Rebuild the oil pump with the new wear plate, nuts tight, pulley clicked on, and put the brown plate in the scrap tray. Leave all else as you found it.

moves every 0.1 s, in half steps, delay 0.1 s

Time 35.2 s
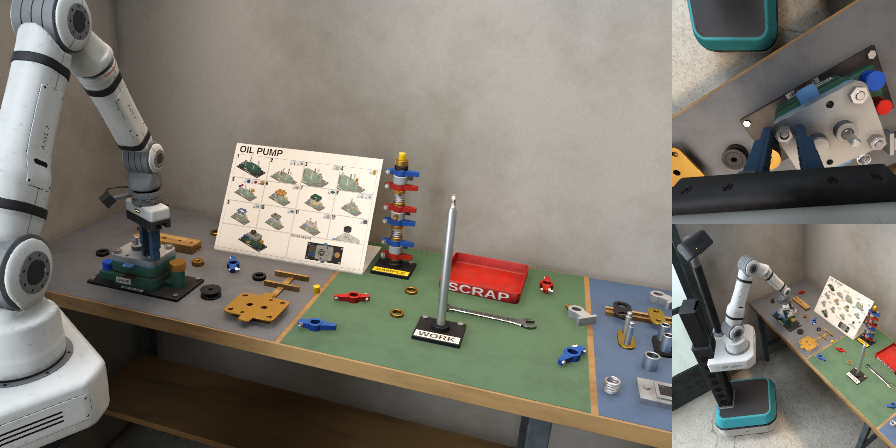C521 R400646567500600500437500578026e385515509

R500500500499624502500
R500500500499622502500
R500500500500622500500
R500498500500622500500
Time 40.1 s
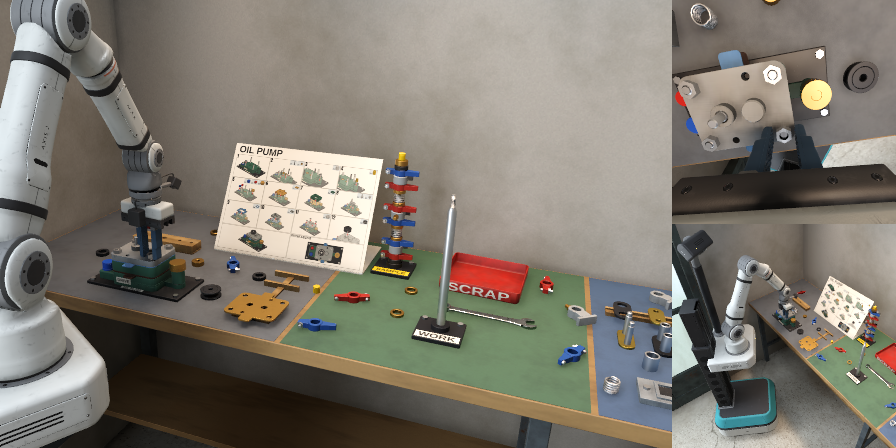C521 R400645567500600500591500458026e385515509

hold
R500498500500508500500
R500498500500548500500
R500500500500592500500
R501500498500616500500
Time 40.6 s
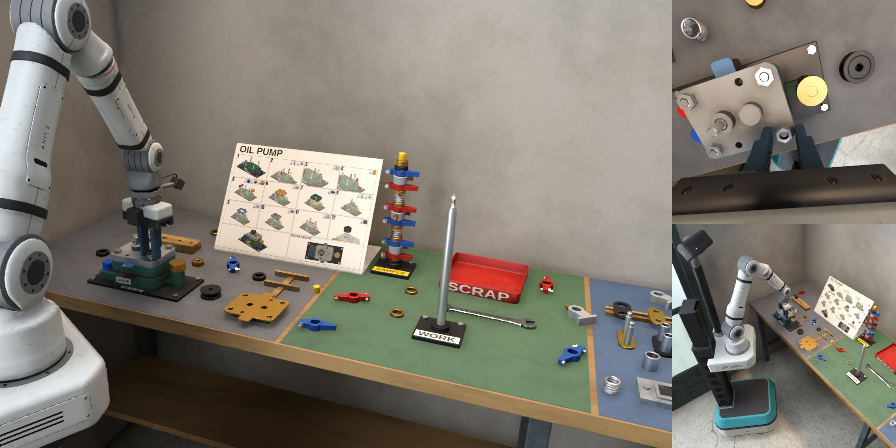C521 R400645567500600500579500439026e385515509

R501500498500622500500
R500500500500624500500
R500500500499624502500
R500500500499622502500
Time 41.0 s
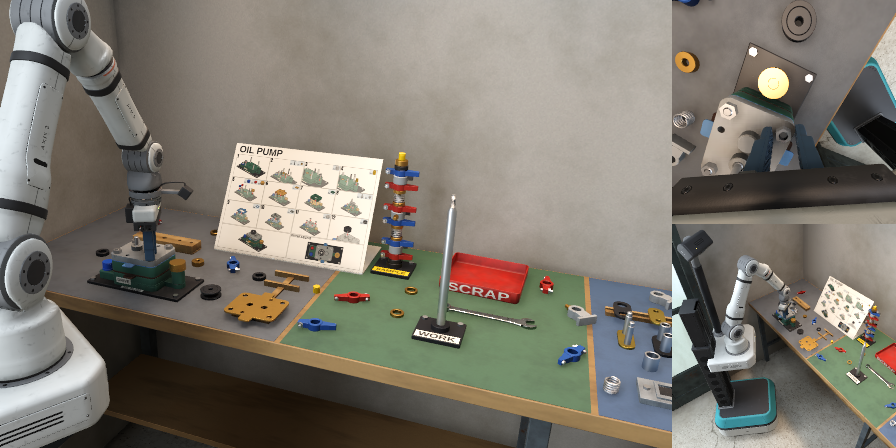C521 R400645567500600500505500400026e385515508

R500500500500622500500
R500500500500622500500
R500498500499622502500
R500498500499622502500
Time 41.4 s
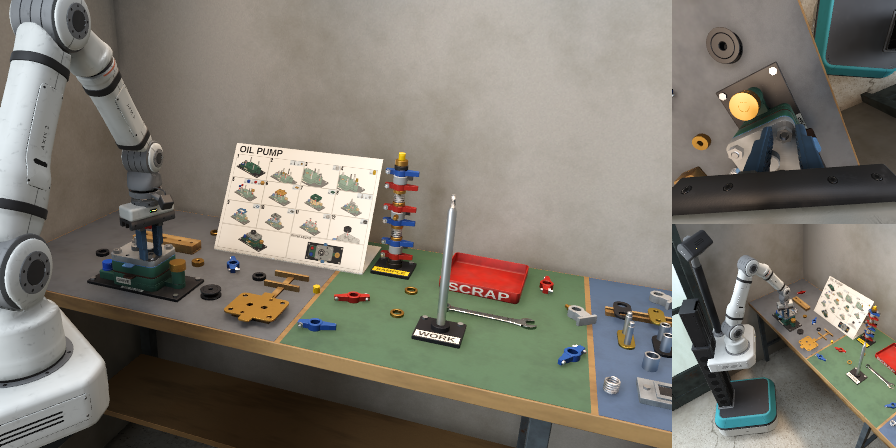C521 R400645567500600500427500432026e385515508

R500500500500622500500
R500500500500622500500
R500500500499624502500
R500500500499624502500
